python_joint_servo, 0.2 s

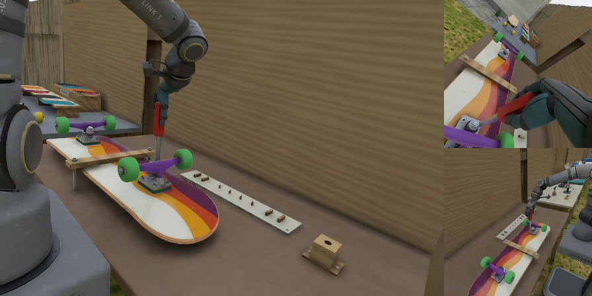R joints -60 -1 -53 114 41 56 -85, 408 150 242, 1 2 -100, 30 95 2, 22, tips 12 26 105, 18 61 107, 3 59 108. Torso joints 585. Base. Camera 33 -398 377, 72 64 -28, 68 -72 14
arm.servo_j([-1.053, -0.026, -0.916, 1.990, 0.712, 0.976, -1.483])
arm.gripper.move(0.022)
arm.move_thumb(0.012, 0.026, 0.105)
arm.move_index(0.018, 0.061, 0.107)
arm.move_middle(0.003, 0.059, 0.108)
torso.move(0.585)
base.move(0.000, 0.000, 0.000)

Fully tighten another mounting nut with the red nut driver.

arm.servo_j([-1.050, -0.019, -0.920, 1.996, 0.730, 0.972, -1.491])
arm.gripper.move(0.007)
arm.move_thumb(0.013, 0.037, 0.102)
arm.move_index(0.018, 0.055, 0.106)
arm.move_middle(0.003, 0.054, 0.106)
